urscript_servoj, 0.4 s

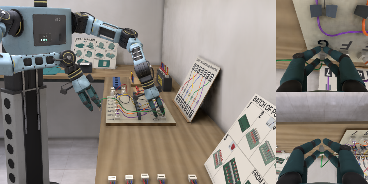R joints 48 47 -69 119 47 -66 -61, 465 -82 135, 39 32 -86, -64 77 0, 4, tips 18 -10 131, 19 10 131, -19 13 132, -19 -13 132. L joints 72 36 -100 77 55 -64 5, 585 242 50, 33 20 -92, -64 77 -6, 4, tips 18 10 131, 19 -10 131, -19 -12 132, -19 13 132. Torso joints 761. Base. Camera 1336 -1040 509, -55 80 -24, 82 57 3
servoj([0.8438, 0.8251, -1.2016, 2.0756, 0.8167, -1.1514, -1.0696]) # right
rq_move(246) # right
set_thumb([0.018, -0.010, 0.131]) # right
set_index([0.019, 0.010, 0.131]) # right
set_middle([-0.019, 0.013, 0.132]) # right
set_ring([-0.019, -0.013, 0.132]) # right
servoj([1.2635, 0.6289, -1.7411, 1.3524, 0.9607, -1.1175, 0.0934]) # left
rq_move(247) # left
set_thumb([0.018, 0.010, 0.131]) # left
set_index([0.019, -0.010, 0.131]) # left
set_middle([-0.019, -0.012, 0.132]) # left
set_ring([-0.019, 0.013, 0.132]) # left
set_torso([0.761])
set_base([0.000, 0.000, 0.0000])

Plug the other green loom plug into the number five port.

servoj([0.8466, 0.8207, -1.2013, 2.0693, 0.8201, -1.1529, -1.0725]) # right
set_index([0.019, 0.009, 0.131]) # right
set_middle([-0.019, -0.024, 0.107]) # right
set_ring([-0.019, 0.024, 0.107]) # right
servoj([1.2432, 0.6107, -1.7416, 1.3086, 0.9688, -1.0934, 0.0747]) # left
rq_move(248) # left
set_thumb([0.018, 0.009, 0.131]) # left
set_middle([-0.019, 0.024, 0.107]) # left
set_ring([-0.019, -0.024, 0.107]) # left
set_base([0.000, 0.000, -0.0003])
